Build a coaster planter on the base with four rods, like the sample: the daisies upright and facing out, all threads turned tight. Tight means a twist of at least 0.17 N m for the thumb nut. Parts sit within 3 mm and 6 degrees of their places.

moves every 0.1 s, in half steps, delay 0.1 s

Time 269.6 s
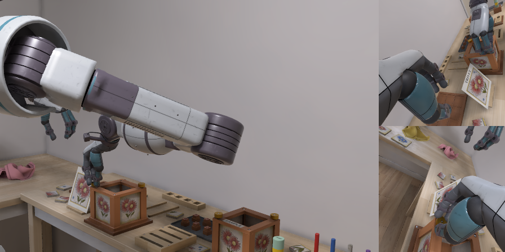C511 R423628655499600501448499585011t521543652i535574654m508576654e521567555 L379600712517599498402517508037t522470653i534413655m509414654e245512680

hold
hold
hold
R500500503502498499500t502514495i498492497m500493497
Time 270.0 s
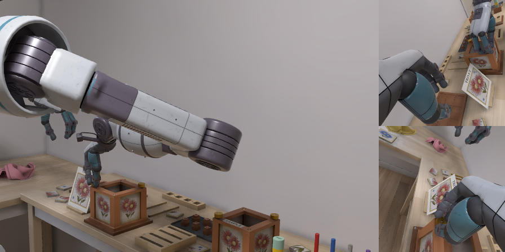C511 R423628655499600501456498590011t521543652i535574654m508576654e520571554 L379600713517599498402517508037t522470653i534413655m509414654e246512680

Rt500502500i500499500m500499500
R500500503500496500500t500499500i500501500m500501500
R500500503500494500500
R501502502500486500500i500501500m500501500
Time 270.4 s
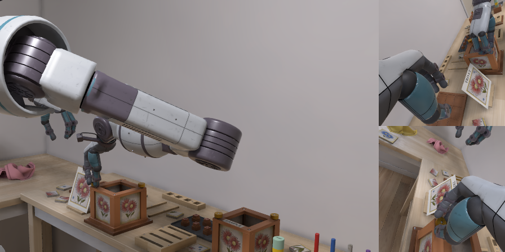C511 R423627656499600502454498589015t521540653i535574655m508577654e520571554 L379600712517599498402517508037t522470653i534413655m509414654e246512680

R501500502500474500500t500501499i500502500m500502500
R501500502500454500500t500498499i500505500m500505500
R501500502497438500500t500495500i499507500m500506500
R502498503497428500500t500494500
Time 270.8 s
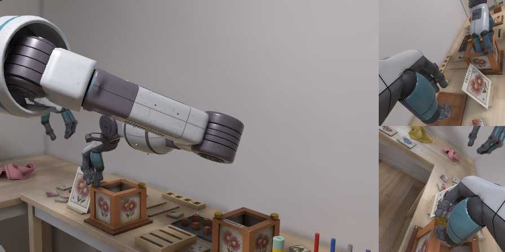C511 R423628656499600502434498575020t521538652i535578655m508580654e521566556 L379600712517599498402517508037t522470653i534413655m509414654e246512680

R501498502498426501500t500496501i499503500m501501500
R501498502498426501500t500499501
R501498502498426501500
R500498503498418501500
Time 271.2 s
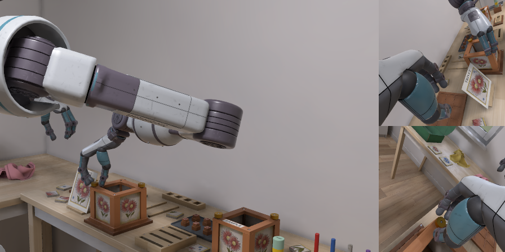C511 R423627656499600501407499537028t521534653i534582655m509583654e522559564 L379600713517599498402517508037t522470653i534413655m509414654e246512680

R498502501497408500500
R500502503497398500500
R498500504496390498500e447496613
R498500504496402498500
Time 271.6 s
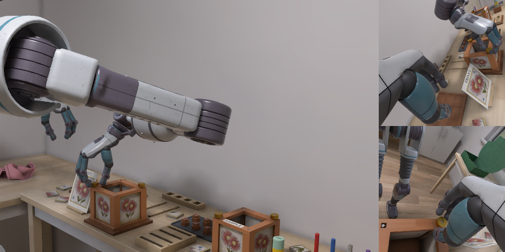C511 R424628656498600500407498463027t521534653i534582655m509582654e516561580 L379600713517599498402517508037t522470653i534413655m509414654e246512680

R497498502496444498500
R499500498497480500500
R500498497499496498500
hold
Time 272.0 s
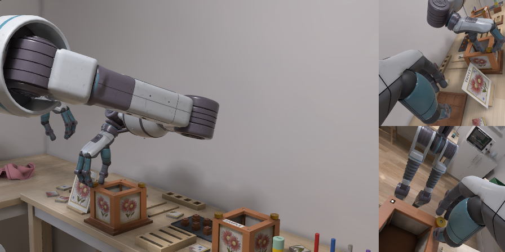C511 R423627657498600498426498433027t521534653i534582655m509582654e509560594 L378600713517599498402517508037t522470653i534413655m509414654e246512680

hold
R501502502t500503500i500497500m500498501
R503502500t500505500i500494500m500495501
Rt500505500i500495500m500491500
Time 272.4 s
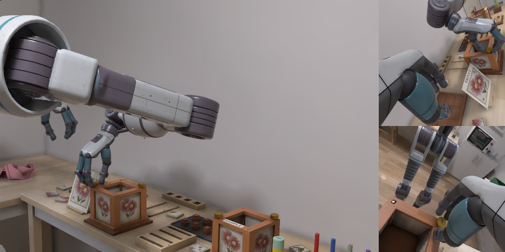C511 R423627657499600498426498433025t521536653i534581655m509581655e508560594 L379600713517599498402517508037t522470653i534413655m509414654e246512680

R502500499500504500500t500505500i500495500m500494500
R502500499500524500500t500505500i500495500m500500499e514498479
R502502499500548500500t500506498i500497499m500495498
R503502498501570502500t502518494i499492497m499488495
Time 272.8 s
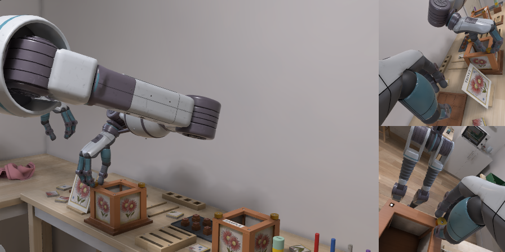C511 R423628656499600498418498442017t521540654i534575655m509579655e510560592 L378600713517599498402517508037t522470653i534413655m509414654e246512680

R503500498503586500500t504529489i498488495m499482493e542502411
R502500496503594500500t504528489i497487495
R502498496501596502500t504529489i497486495m499483493
R500498497502588503500t504527489e532492418
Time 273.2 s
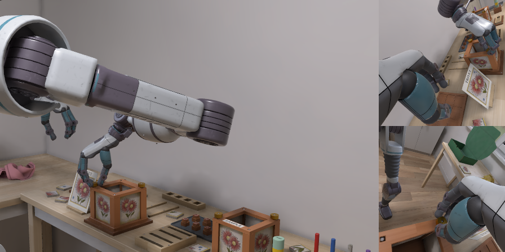C511 R424628656499600499400499501012t521543652i534574654m509577655e517560576 L379600713517599498402517508037t522470653i534413655m509414654e246512680

R500500497502578503500i497487495
R500498497503574500500t504525490m499484493
R500498497503572500500t504524491i497488496m499485494
R499498498503572500500
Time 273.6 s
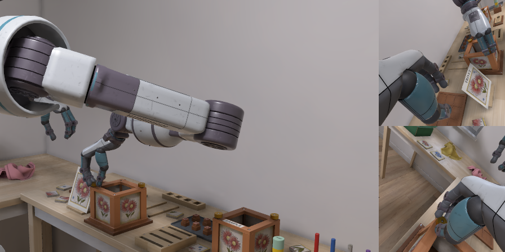C511 R423628656499600500417499555012t521543652i534575654m509577655e522560562 L379600713517599498402517508037t522470653i534413655m509414654e245512680

R499498498501574502500t504523492
R499500498501576502500t503522492i498488496m499486494
R499498498502566499500
R500498500502540499500t503521492
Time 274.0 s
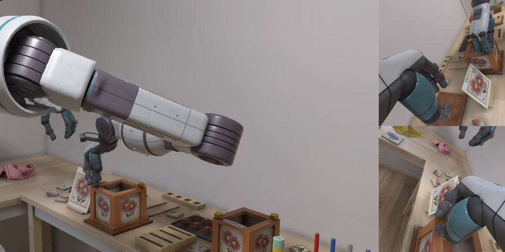C511 R423628655499600501451499587012t522543653i534575654m508576655e521568555 L379600713517599498402517508037t522470653i534413655m509414654e245512680

hold
R500498500502502499500t502517495i498490497m500489496
Rt501516495i498491497m501491496
Rt501517495i498490497m500490496
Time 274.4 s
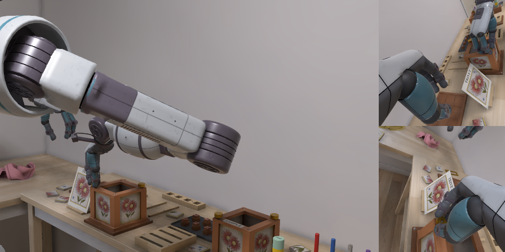C511 R423628655500600502467498594012t522542653i534575654m508575655e519572554 L379600713517599498402517508037t522470653i534413655m509414654e245512680

Rt501510497i499494498m500494497
R498498501t500503499i500499499m499498499
R500500503500498500500t500500499i500501500m499500500
R500500503500496500500t500500499m500501500
R500498500500492500500t500500499i500501500
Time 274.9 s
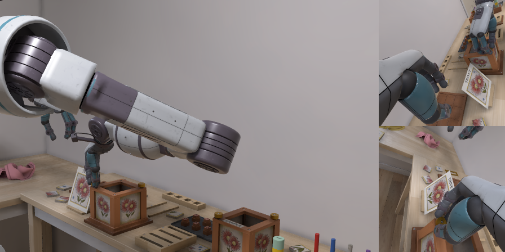C511 R423628655500600502466498594014t522541653i534575654m508576655e519572554 L379600713517599498402517508037t522470653i534413655m509414654e246512680

R500498500500484500500i500501500m500502500
R500500500500472500500t500497500i500504500m500504500
R500500500500454500500t500495500i500506500m500506499
R503500500501438502500t500494501i500504500m501505499
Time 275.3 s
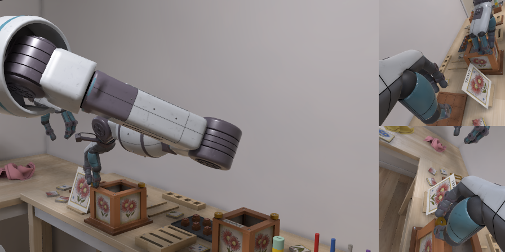C511 R423628656500600502455498589018t522539652i534577654m508578655e520570555 L379600713517599498402517508037t522470653i534413655m509414654e246512680

R504498502500432503500t500497501m501502500
R504500502500432503500e511440540
R502500503500432503500
R502498503500432503500
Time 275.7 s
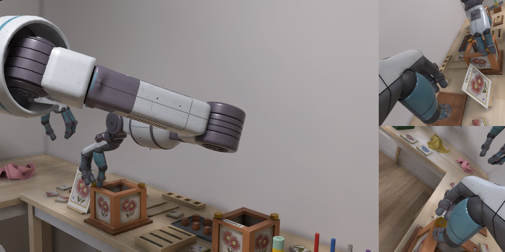C511 R423628655498600502419497559028t522534653i534581654m509583655e523559560 L379600712517599498402517508037t522470653i534413655m509414654e246512680

R500500500498426504500e482512552
R501500502497420502500e468544556
R500502503496412501500
R498502504497402500500
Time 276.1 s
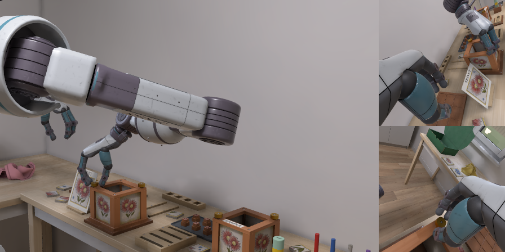C511 R423627656495600501401495509027t522534653i534581654m509582655e520560570 L379600712517599498402517508037t522470653i534413655m509414654e246512680

R498502504497406500500
R497502502497444500500
R497500500498480497500
Rt499500500
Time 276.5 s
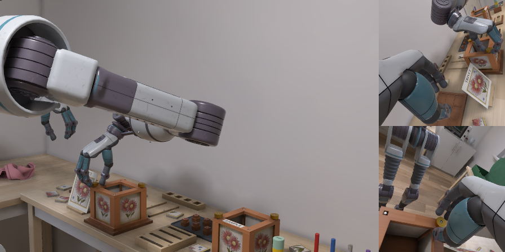C511 R423628657495600498412494452027t522534653i534581654m509582655e512563586 L378600713517599498402517508037t522470653i534413655m509414654e246512680

hold
R503500500
hold
hold
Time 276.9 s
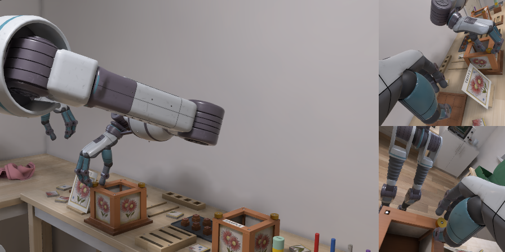C511 R423628656496600497413495451027t521534653i534581654m509582655e511563587 L379600712517599498402517508037t522470653i534413655m509414654e246512680

R501500502
hold
hold
hold
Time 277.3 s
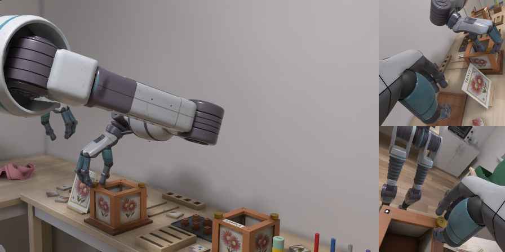C511 R423628657496600497413495451027t521534653i534581654m509582655e511563587 L379600713517599498402517508037t522470653i534413655m509414654e246512680

Rt500501500m500499500
Rt500505500i499496500m500495500
Rt500506500
R502500499501504502500i500496500m500494500
R500500497501524502500t500505500i500496500m500499500
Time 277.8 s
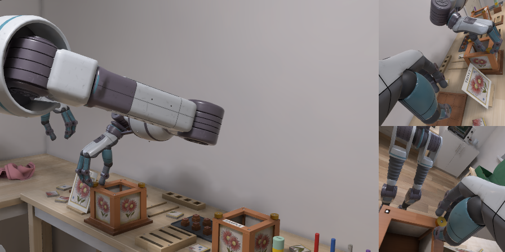C511 R423628657496600497413495451021t522538653i534579654m509579655e511563587 L379600713517599498402517508037t522470653i534413655m509414654e246512680

R500500497500548500500t500500499i500495500e524498450
R502502496500574500500t500501499i499500500m500498499
R502502496501594502500t501514496i499495498m500492497
R501502494501594502500t503526491i498489495m499486494e537494405
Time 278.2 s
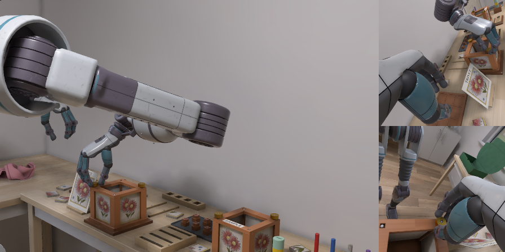C511 R423628656496600498402496481017t521539653i534576655m509578655e516562578 L379600713517599498402517508037t522470653i534413655m509414654e246512680

R500498497501584502500t504534486i498483494m499482492
R498498497502578503500
R498498497504576502500e506532429
R498498497503574500500t505530487
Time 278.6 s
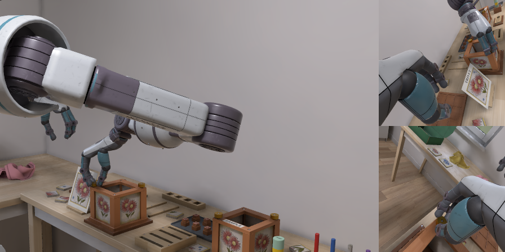C511 R424628656496600501410496543011t521544652i535575654m508576654e522561561 L379600713517599498402517508037t522470653i534413655m509414654e246512680

R496498498503572500500t505529489i496486495m499484493
R496500498503572500500t504527489i496487495
R496500498503572500500t504526490m500485493
R497498500503556500500t504524491i498488496m500487494
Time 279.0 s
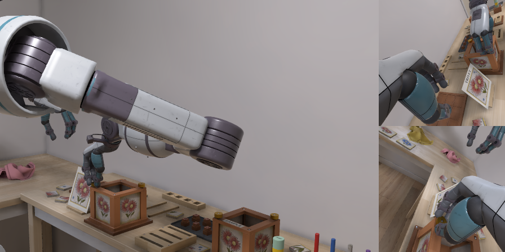C511 R423628655498600503444496583011t521544652i534575654m508576654e520571552 L379600712517599498402517508037t522470653i534413655m509414654e245512680

R498498501503528500500
Rt503523491
hold
Rt503523492i497489496
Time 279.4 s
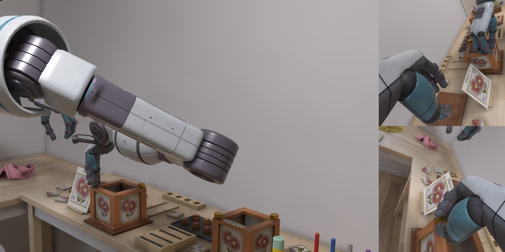C511 R423628655498600504467495594012t522543652i534575654m508576654e517578550 L379600713517599498402517508037t522470653i534413655m509414654e246512680

Rt501512496i499494498m500494497
R500498503500498500500t500501500i501500500m500499500
R498500504t500499500i500501500m500501500
R500500503500496500500
R498500501500490500500t500501499i499501500m500502500
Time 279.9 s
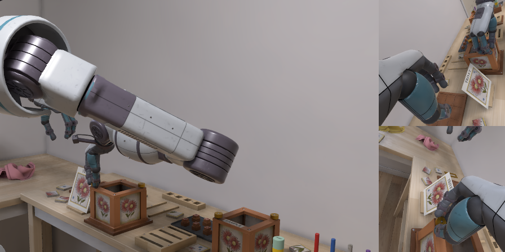C511 R423628656498600505466495594015t522541653i535576654m508576655e517577550 L379600713517599498402517508037t522470653i534413655m509414654e246512680

R500500500500482500500t500501499i500502500
R500500500500466500500t500497499i500505500m500506500
R501500502500446500500t500495500
R504498502498434501500t500494500m501505499
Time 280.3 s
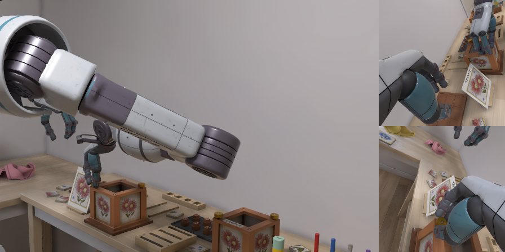C511 R423628655498600504452495588019t522539652i534578654m508579655e519574551 L379600713517599498402517508037t522470653i534413655m509414654e246512680

R504498502498430501500t500496501m501501500
R502498503498428501500t500499501m501499500
R502498503498428501500
R502498503498424501500
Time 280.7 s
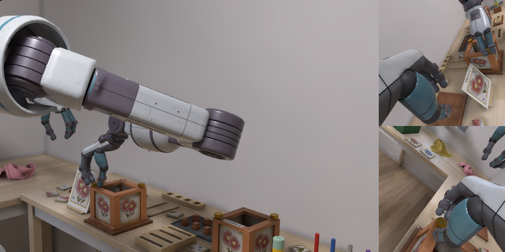C511 R423628656497600503416495554028t521534653i534582654m509583654e522564558 L379600713517599498402517508037t522470653i534413655m509414654e246512680

R501500502497418500500
R500502503497412500500
R500502503497404500500
R498502504497412500500
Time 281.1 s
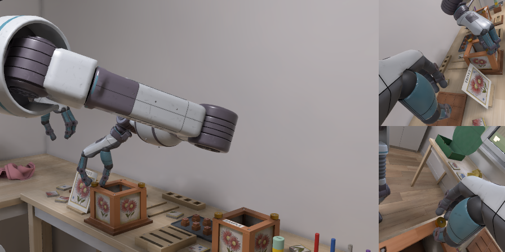C511 R423628656495600501400495498027t522534653i534582654m509582654e518564572 L379600712517599498402517508037t522470653i534413655m509414654e246512680

R497500502497450500500
R500500500496484498500
R502500496
hold
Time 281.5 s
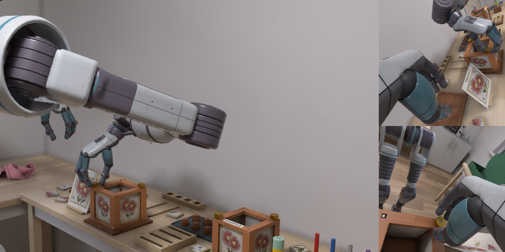C511 R423628657495600498409495459026t522535653i534582654m509582654e513564584 L378600713517599498402517508037t522470653i534413655m509414654e246512680

hold
hold
hold
R497500500
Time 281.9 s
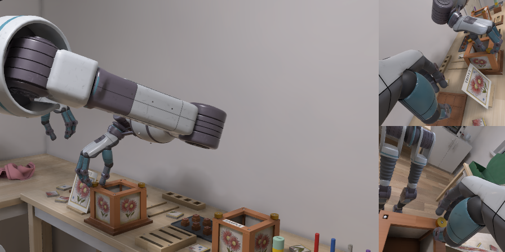C511 R423628656495600497409495459026t522535653i534582654m509582654e512564584 L379600713517599498402517508037t522470653i534413655m509414654e246512680

R499500498
hold
hold
R503500500t500501500m500499500
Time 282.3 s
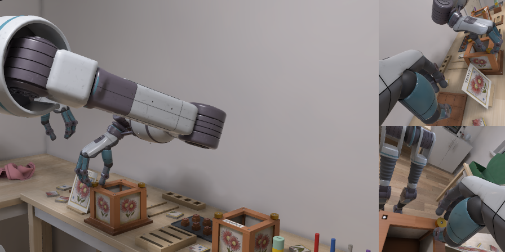C511 R423628656495600497409495459026t522535653i534582654m509582654e512564584 L379600713517599498402517508037t522470653i534413655m509414654e246512680

R504500502t500505500i500496500m500496500
Ri500493500m500492500
Rt500505500i500490500m500495500
Rt500505500i499495500m500501500
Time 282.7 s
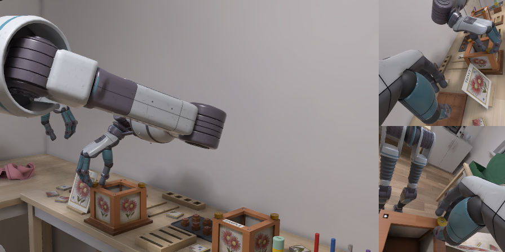C511 R424628656495600497409495459020t522538653i534578654m509579655e512564584 L379600713517599498402517508037t522470653i534413655m509414654e246512680

Rt500505500i499500500
R503502500500502500500t501512496i498495498m499492497
Rt502521492i498489496m499485495
Rt502522491i498486495m499484494
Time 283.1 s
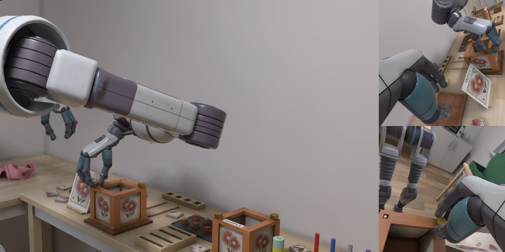C511 R424628656495600497409495459015t522542654i534576655m509579655e512564584 L379600713517599498402517508037t522470653i534413655m509414654e246512680

R500500500502504499500t503523491i498486495
R500500500502512499500i498487496e509492488
R502500499500520500500t502522492i498488496
R502500499500528500500m500488495
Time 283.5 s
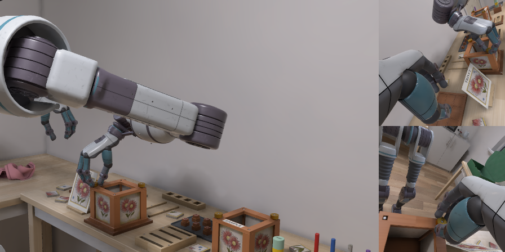C511 R423628656496600498407495463012t522542653i534574654m509576654e513564583 L379600713517599498402517508037t522470653i534413655m509414654e246512680

R502500499501536502500t503524491m499487494
R502500499501538502500t503527490i497486495m499485494
R500500497500538500500t503526490i497487495m499486494
R500500497500540500500t503526490i497486495
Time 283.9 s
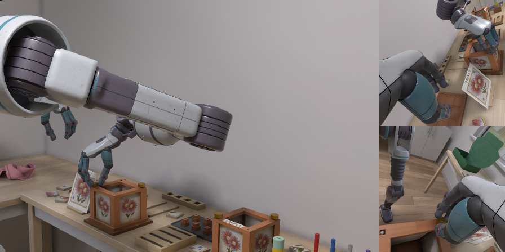C511 R424628656495600499401495486012t521543652i534574654m508576654e516564576 L379600713517599498402517508037t522470653i534413655m509414654e246512680

R500500497501540502500t503523492i497488496m500488495e516492459
R500500497501538502500t504526490i497487495m500486494
R499500498502538499500t505529488i497485494m500485493
R500500500502540499500t505530488m499484493
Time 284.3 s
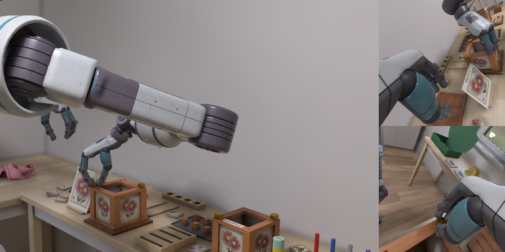C511 R423628656495600500401495515012t521542653i534573654m509576654e519563568 L379600713517599498402517508037t522470653i534413655m509414654e246512680

R500500500501540502500t505529488
R500500497501538502500t504527490i497487495m499486494
R499500498500538500500
R500500500500538500500t505524491i497488495m500487494
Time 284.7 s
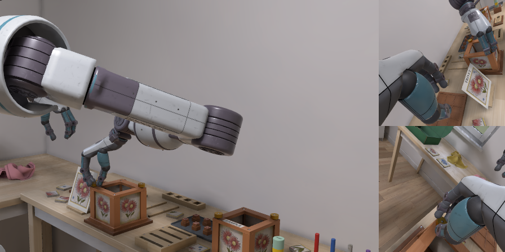C511 R423628656495600502408495539011t520543652i534573654m508576654e521563561 L379600713517599498402517508037t522470653i534413655m509414654e246512680

R500500500502540499500t506526490i497487495m500486494
R499500498503540500500t506527489i497486495m499485493
R499500498501538502500t505525491i497488496m499486494
R500500500500538500500t505523492m499487495
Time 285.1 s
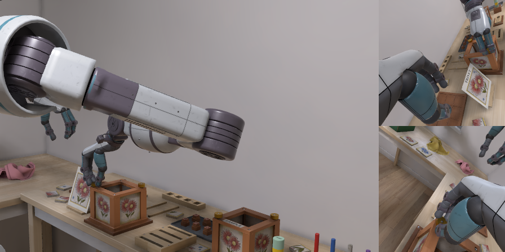C511 R423628655496600503425495566012t520542652i534573654m509576655e522565555 L379600713517599498402517508037t522470653i534413655m509414654e246512680

R500500500500536500500t507524491m500486494e494520487
R500500500502524499500t507527489i497486494m500485493
Rt506524491i498488495m500487494
R501500502500502500500t507527490i498486495m499485493
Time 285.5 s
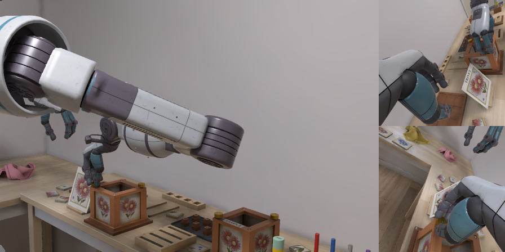C511 R423628655497600504442495581012t519543652i534573654m508576655e521569552 L379600713517599498402517508037t522470653i534413655m509414654e246512680

Rt507528489
Ri497486495m499484493
Rt505521492i497490496m500488495
Rt502507498i499497499m500496499
R498500501500498500500t500499500i500501500m500501500
